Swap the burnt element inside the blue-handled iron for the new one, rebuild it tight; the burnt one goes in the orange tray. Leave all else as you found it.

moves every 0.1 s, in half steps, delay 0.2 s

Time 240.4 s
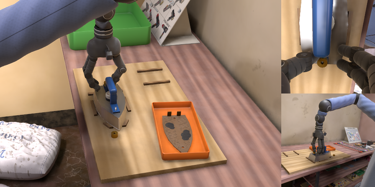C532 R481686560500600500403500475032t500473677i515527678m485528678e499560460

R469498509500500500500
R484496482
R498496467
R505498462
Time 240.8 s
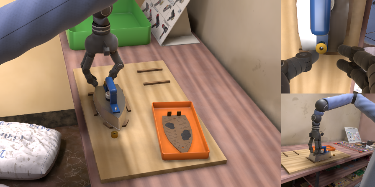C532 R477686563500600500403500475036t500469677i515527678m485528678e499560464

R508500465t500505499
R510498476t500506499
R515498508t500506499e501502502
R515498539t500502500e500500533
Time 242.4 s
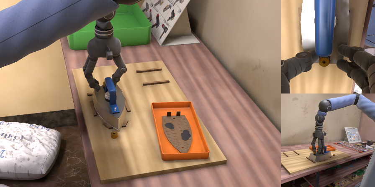C532 R481686559500600500403500475033t500472677i515527678m485528678e500561457

R469496509
R486496482
R500498467
R506498465
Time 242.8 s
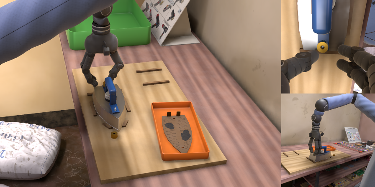C532 R477686564500600499403500475034t500471677i515527678m485528678e499560465

R508500467t500504499
R509498478t500505499
R515498508t500505499
R515498539t500501500e501500531
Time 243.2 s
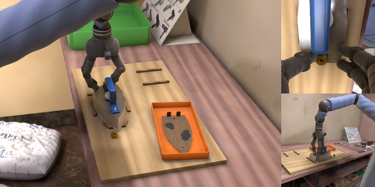C532 R479686557500600500403500475034t500470677i515527678m485528678e499561457

R492498550
R470498540t500499500
R471498510
R486496480
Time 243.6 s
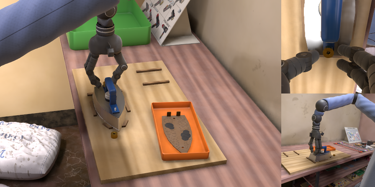C532 R478686565500600499403500475033t500472676i515527678m485528678e499560465

R498496465
R504498466
R507500469
R509498478t500505499e500502473
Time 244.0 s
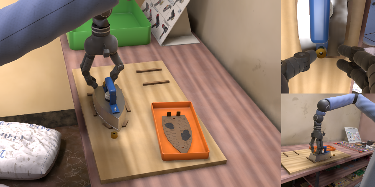C532 R478686561500600500403500475038t500467677i515527678m485528678e499560461

R515498506t500505499
R516498537t500502500
R494500550t500500501
R472498541t500499500
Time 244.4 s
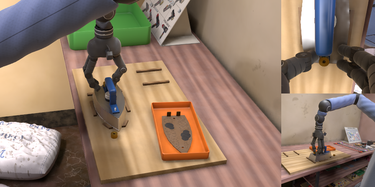C532 R481686559500600500403500475033t500472676i515527678m485528678e499560457

R469496509
R484496482e500498482
R498498467e500500465
R506498465e503504462
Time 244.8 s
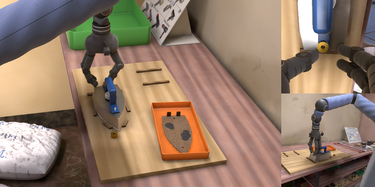C532 R477686563500600500403500475034t500470677i515527678m485528678e499560463

R508500467e503506462
R509498478t500505499
R515498508t500505499
R515496539t500502500
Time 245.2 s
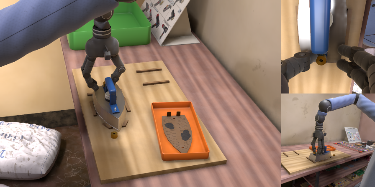C532 R479686557500600500403500475036t500469677i515527678m485528678e499560458

R494498550t500500501
R470498540t500499500
R469498509t500499500
R486498482
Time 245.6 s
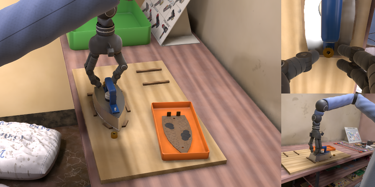C532 R480686564500600499403500475033t500472677i515527678m485528678e499560463

R500498465e501500463
R506498465
R508498467
R509498478t500505499
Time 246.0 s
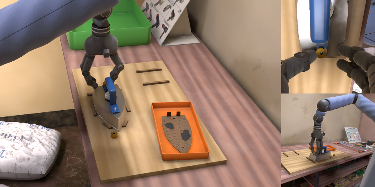C532 R478686560500600500403500475038t500467677i515527678m485528678e499560462

R515498508t500505499
R518498535t500502500
R511498533t500499500
R503498515t500499500
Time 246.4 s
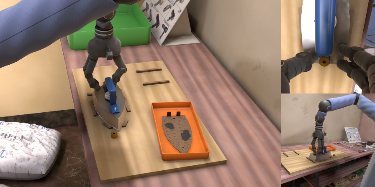C532 R481686559500600500403500475033t500472676i515527678m485528678e499561457

hold
hold
hold
R478500515
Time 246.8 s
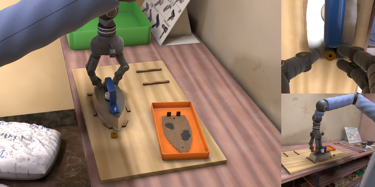C532 R482686562500600500403500475034t500471676i515527678m485528678e500561461

R460500523
R465498508
R483496484e498496481
R500498467e501498463
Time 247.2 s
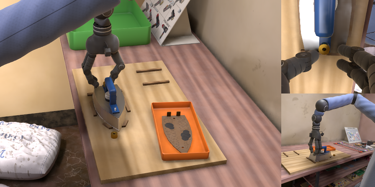C532 R477686564500600500403500475034t500471676i515527678m485528678e499561465

R505500462
R506500465t500506499
R510498476t500507499
R515496508t500507499
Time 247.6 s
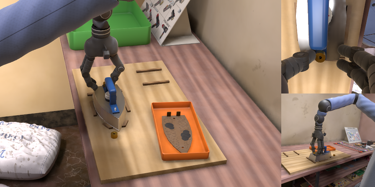C532 R478686558500600500403500475039t500466677i515527678m485528678e499560459

R515498539t500503500
R494500550t500499500
R470498540
R469496509e497496512
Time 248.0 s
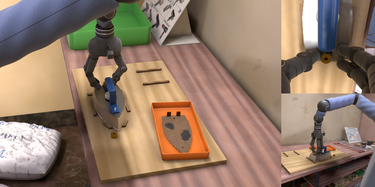C532 R481686561500600500403500475032t500473677i515527678m485528678e500561460

R486496480e498496481
R500498465
R504500464
R506500466t500506499
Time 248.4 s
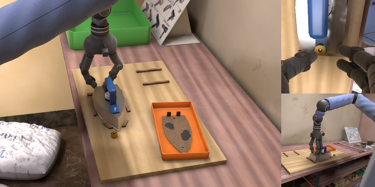C532 R477686561500600500403500475039t500466678i515527678m485528678e499560461

R508498475t500508499
R515496508t500507498
R515498539t500503499
R494500550t500499500e500500545
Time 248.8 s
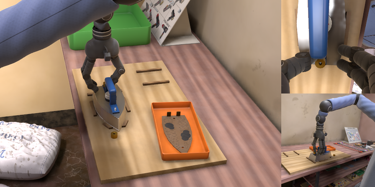C532 R479686557500600500403500475033t500472677i515527678m485528678e500561457

R472500539
R471496510
R484496482
R498498467
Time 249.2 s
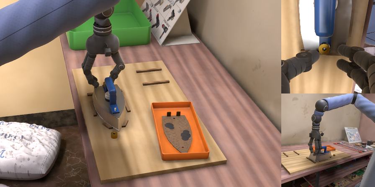C532 R477686564500600499403500475033t500472676i515527678m485528678e499560465

R505500462
R508500465t500505499
R510498476t500506499
R515496508
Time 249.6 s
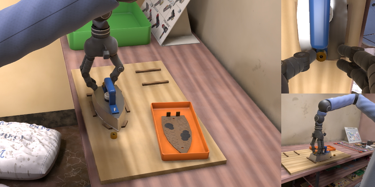C532 R478686558500600500403500475038t500467677i515527678m485528678e499561459

R515498539t500501500e503500531
R494500550e499496547
R470498538t500499500
R469498509
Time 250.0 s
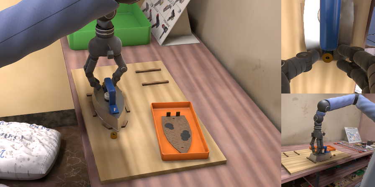C532 R480686562500600500403500475033t500472677i515527678m485528678e499560462

R486496482
R500498467
R506498465
R508500467
